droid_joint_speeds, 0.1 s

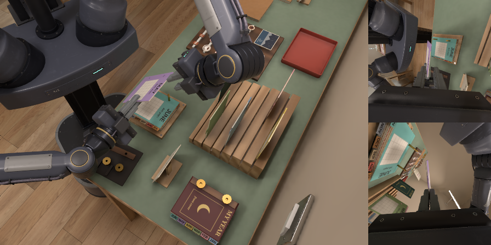R joints 40 100 63 95 -18 50 -51, 367 99 962, -40 92 -1, -61 -26 75, 2. L joints 2 44 2 72 -2 102 -59, 440 186 1060, -62 -27 -74, 67 30 -68, 18. Torso joints 583. Base. Camera 827 -41 1654, -41 26 -87, 56 83 -1

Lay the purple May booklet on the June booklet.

[-0.03, -0.16, -0.23, 0.10, 0.16, -0.19, 0.48, 1.00, -0.08, -0.28, -0.08, 0.06, -0.35, -0.42, -0.07, 0.84, -0.001, 0.000, 0.000, 0.00]
